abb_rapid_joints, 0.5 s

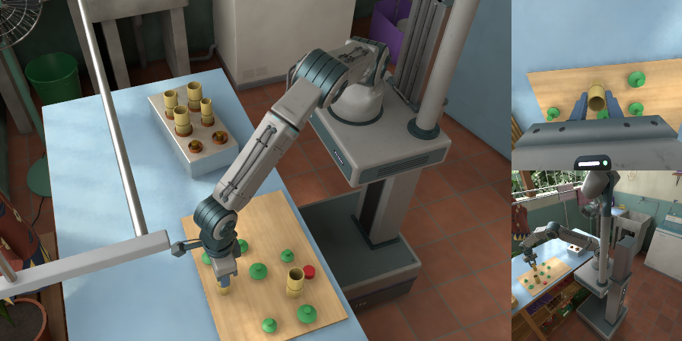R joints -44 58 -17 72 19 53 23, 583 360 881, -1 0 -100, 0 -100 0, 32. Torso joints 567. Base. Camera 712 947 1896, -23 -63 -74, -94 34 0
MoveAbsJ [-44.1,58.2,-17.4,71.6,19.0,53.5,22.9], vmax, fine, tool0;
g_MoveTo 32.0;
Set_torso [567.0];
Set_base [0.0,0.0,0.0];

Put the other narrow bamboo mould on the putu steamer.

MoveAbsJ [-43.3,53.6,-17.9,76.5,18.5,53.3,20.9], vmax, fine, tool0;
g_MoveTo 0.0;
